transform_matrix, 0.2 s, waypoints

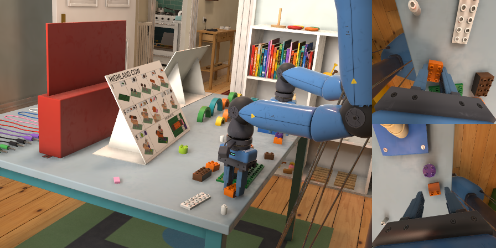R 310 -375 48, 0 0 -100, -99 -16 0, 52. L 287 151 17, 0 0 -100, 96 -27 0, 31. Base. Camera -66 1207 520, 42 -86 -29, -89 -46 7
right matrix: 0.160 -0.987 0.000 0.310 -0.987 -0.160 -0.003 -0.375 0.003 0.001 -1.000 0.048; gripper: 0.052
left matrix: 0.266 0.964 -0.002 0.287 0.964 -0.266 -0.002 0.151 -0.003 -0.002 -1.000 0.017; gripper: 0.031
base: 0.000 0.000 0.000

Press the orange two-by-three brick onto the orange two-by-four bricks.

left matrix: 0.261 0.965 -0.003 0.287 0.965 -0.261 -0.002 0.151 -0.003 -0.002 -1.000 0.030; gripper: 0.000
